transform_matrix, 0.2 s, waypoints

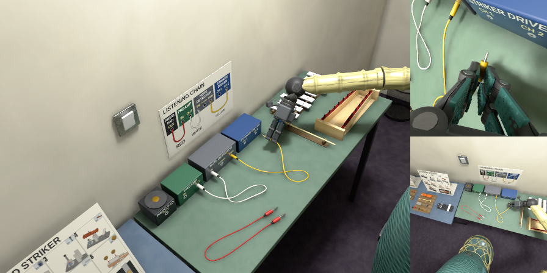R 746 -292 69, 6 60 -80, 24 -79 -57, 10. Camera 143 692 1133, 53 -52 -67, -75 -66 -9
matrix: 0.968 0.244 0.062 0.746 0.161 -0.786 0.596 -0.292 0.194 -0.567 -0.800 0.069; gripper: 0.010

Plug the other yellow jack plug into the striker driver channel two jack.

matrix: 0.997 0.068 0.026 0.760 0.039 -0.797 0.602 -0.313 0.061 -0.600 -0.798 0.049; gripper: 0.000
